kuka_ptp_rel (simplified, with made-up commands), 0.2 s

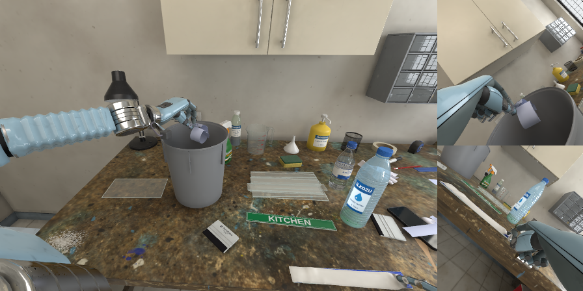R joints 69 59 -99 84 36 9 46, 583 -113 914, 11 13 -98, 64 75 17, 0, tips 35 119 86, 33 167 127, 6 62 69, -9 58 63, -21 58 57. L joints -66 81 62 112 39 -20 59, 419 587 1217, 43 15 -89, -84 -30 -46, 0, tips 18 -83 125, 17 -98 127, 7 -73 70, -10 -65 58, -22 -62 51. Torso joints 479. Head 49 29. Camera 86 69 1465, 58 66 -48, 75 -66 0

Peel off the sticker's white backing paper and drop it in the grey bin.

R: PTP_REL {A1 0.12, A2 0.06, A3 -0.07, A4 0.07, A5 0.01, A6 0.01, A7 0.07}
L: PTP_REL {A1 0.51, A2 0.35, A3 -0.50, A4 -0.53, A5 3.96, A6 -0.50, A7 -3.88}
L: SET_thumb({thumb_x -0.2, thumb_y 5.3, thumb_z 2.5})
L: SET_index({index_x -0.5, index_y -7.5, index_z 1.7})
L: SET_middle({middle_x -0.9, middle_y 1.2, middle_z 2.6})
L: SET_ring({ring_x 0.2, ring_y 0.4, ring_z 1.6})
L: SET_little({little_x -0.3, little_y -0.2, little_z 1.7})
